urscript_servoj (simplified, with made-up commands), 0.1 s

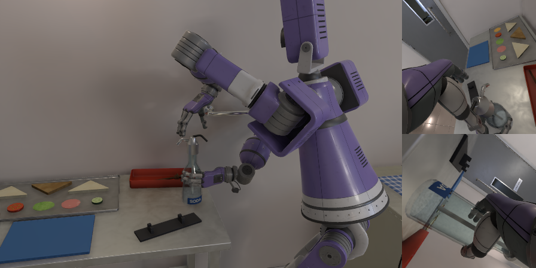R joints 77 16 -121 95 -64 -58 39, 446 123 892, 98 19 -1, -19 98 3, 63, tips 7 10 123, 18 88 125, 2 88 126, -15 84 122. L joints 142 21 -120 112 -82 98 -23, 432 124 1094, 2 0 -100, -22 -97 0, 96, tips 15 12 123, 21 -105 124, 4 -106 126, -13 -107 122. Torso joints 481. Base. Camera -361 1037 1522, 60 -72 -35, -77 -64 2
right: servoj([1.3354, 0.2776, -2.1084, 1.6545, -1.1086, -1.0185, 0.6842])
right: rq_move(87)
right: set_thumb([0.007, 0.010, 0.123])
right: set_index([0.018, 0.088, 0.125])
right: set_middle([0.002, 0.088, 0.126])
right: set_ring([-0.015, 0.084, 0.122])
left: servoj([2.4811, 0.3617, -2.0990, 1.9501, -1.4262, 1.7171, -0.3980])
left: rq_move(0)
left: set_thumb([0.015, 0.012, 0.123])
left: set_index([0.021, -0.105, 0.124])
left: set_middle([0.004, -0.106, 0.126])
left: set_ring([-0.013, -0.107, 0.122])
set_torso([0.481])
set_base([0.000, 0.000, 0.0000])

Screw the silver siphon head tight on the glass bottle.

right: servoj([1.3291, 0.2731, -2.1264, 1.6392, -1.0993, -1.0014, 0.6733])
right: rq_move(127)
right: set_thumb([0.018, 0.056, 0.111])
right: set_index([0.020, 0.061, 0.123])
right: set_middle([0.004, 0.074, 0.123])
right: set_ring([-0.012, 0.077, 0.121])
left: servoj([2.4918, 0.3670, -2.0932, 1.9418, -1.4206, 1.7261, -0.4145])
left: set_ring([-0.013, -0.106, 0.122])
set_torso([0.480])
set_base([0.000, 0.000, 0.0001])
